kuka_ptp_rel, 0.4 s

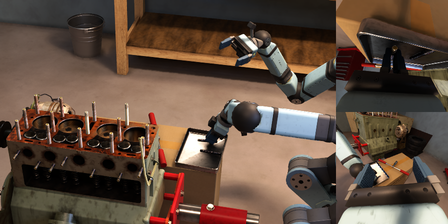R joints 31 24 -10 126 -121 60 -25, 570 -180 987, 66 75 -7, 72 -61 33, 94. L joints 97 9 -121 95 -117 62 -78, 609 -3 686, 47 2 -88, -5 100 0, 10. Torso joints 82. Camera 440 1823 2032, 16 -82 -56, -98 -20 2

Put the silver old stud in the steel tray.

R: PTP_REL {A1 0.01, A2 0.00, A3 0.00, A4 -0.10, A5 0.05, A6 -0.02, A7 -0.04}
L: PTP_REL {A1 -0.22, A2 -0.55, A3 -1.06, A4 -0.53, A5 -0.24, A6 -0.95, A7 0.59}
L: GRIP(0.0)
